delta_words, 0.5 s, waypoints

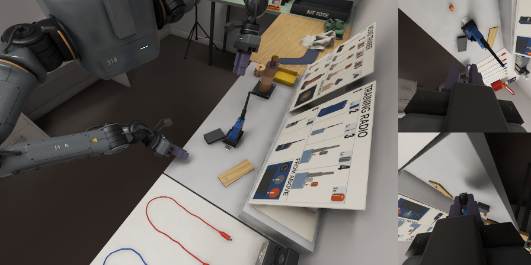R -60 626 365, 76 65 -4, -41 52 75, 15. L 152 399 597, -16 90 -41, 28 -36 -89, 24. Base. Camera 673, 0 80 60, 100 0 0

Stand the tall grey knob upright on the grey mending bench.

R left 13 up 1 near 15 tipaway 33 cw 13 tipright 23 close 15 L right 1 tipaway 0 B500500500
